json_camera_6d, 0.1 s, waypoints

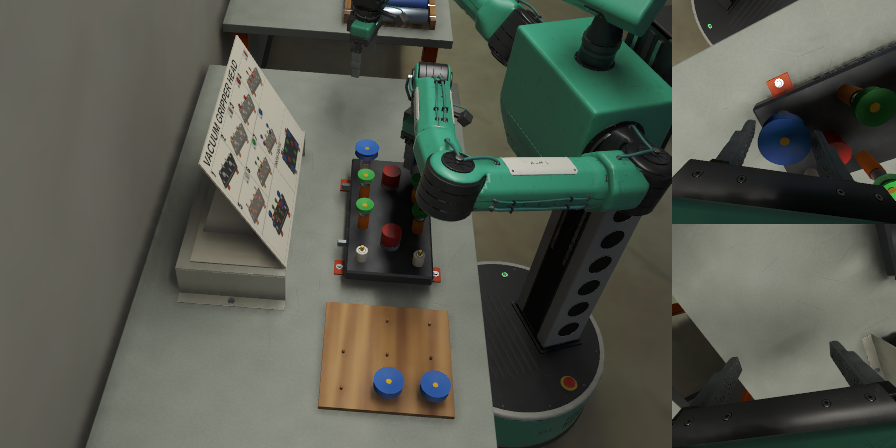R 69 -411 1759, -5 69 72, -36 66 -66, 110. L 190 -159 1633, -6 70 71, -60 54 -58, 69. Base. Camera 1151, 5 -69 -72
{"right": {"position": [0.069, -0.411, 1.759], "rotation": [0.933, 0.290, -0.214, -0.357, 0.664, -0.657], "gripper": 0.110}, "left": {"position": [0.190, -0.159, 1.633], "rotation": [0.795, 0.463, -0.391, -0.603, 0.545, -0.582], "gripper": 0.069}, "base": [0.000, 0.000, 0.000]}

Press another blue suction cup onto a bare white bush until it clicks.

{"right": {"position": [0.069, -0.411, 1.758], "rotation": [0.932, 0.298, -0.207, -0.358, 0.660, -0.661], "gripper": 0.110}, "left": {"position": [0.191, -0.173, 1.617], "rotation": [0.803, 0.454, -0.386, -0.594, 0.557, -0.580], "gripper": 0.069}, "base": [0.000, 0.000, 0.000]}
